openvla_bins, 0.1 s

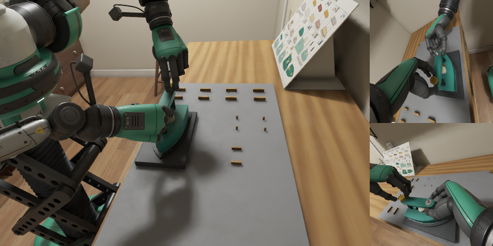R -58 -21 572, 20 -4 98, 98 3 -20, 13, tips 15 27 124, 15 64 125, 7 45 63, -10 43 56, -22 42 51. L -43 -106 642, 9 79 60, -32 -55 77, 33, tips 15 -23 124, 24 -71 125, 6 -71 125, -10 -40 66, -21 -39 60. Base. Camera 442, -9 -80 -60

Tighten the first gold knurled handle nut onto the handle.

128 128 128 128 128 128 0 128 128 128 128 128 128 128 128 128 128 128 128 128 128 128 128 128 128 125 107 112 87 128 128 128 128 128 128 128 128 128 128 128 128 128 128 128 128 128 128
